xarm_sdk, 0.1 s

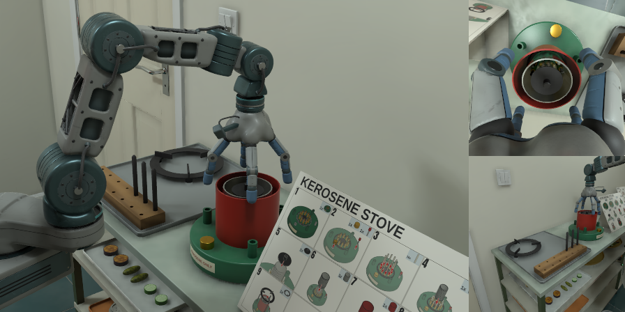R 478 -301 194, 0 0 -100, 72 70 0, 156, tips 0 -87 158, 88 0 158, 0 87 158, -87 0 158. Camera -439 -1031 752, 70 59 -40, 65 -76 2
arm.set_servo_cartesian([477.5, -301.2, 193.8, -179.9, -0.1, 134.3])
arm.set_gripper_position(824)
arm.move_thumb(0.0, -87.2, 157.8)
arm.move_index(87.5, 0.0, 157.9)
arm.move_middle(0.0, 87.4, 158.0)
arm.move_ring(-87.1, 0.0, 158.0)

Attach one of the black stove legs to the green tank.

arm.set_servo_cartesian([476.6, -297.4, 198.1, -179.9, -0.1, 134.3])
arm.set_gripper_position(815)
arm.move_thumb(0.0, -84.7, 157.8)
arm.move_index(85.0, 0.0, 157.9)
arm.move_middle(0.0, 84.8, 158.0)
arm.move_ring(-84.5, 0.0, 158.0)
